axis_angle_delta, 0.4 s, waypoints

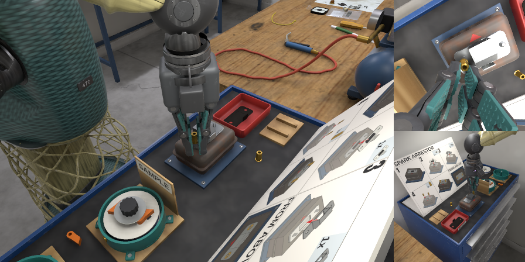R 703 -202 92, 0 1 -100, 84 54 1, 10. Camera 894 -517 438, -38 64 -67, 88 47 -5

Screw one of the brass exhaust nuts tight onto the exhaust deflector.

position: -1.7 -0.2 0.0; rotation: 0.00 0.00 -1.00 47.9; gripper: 0.0
